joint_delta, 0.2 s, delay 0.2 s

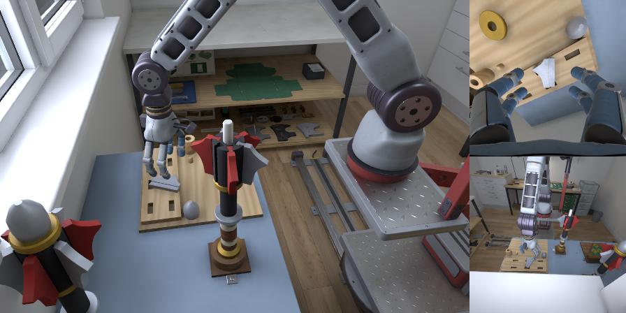R joints 8 36 102 0 42 -72, 851 -76 119, -1 0 -100, 44 90 0, 74, tips 18 -46 146, 18 45 146, -18 45 147, -18 -45 146. Torso joints 364. Base. Camera 790 617 686, -13 -77 -63, -99 16 1

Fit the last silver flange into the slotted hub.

R506527503498468493501t500500500i500500500m500500500r500500500 B500500500
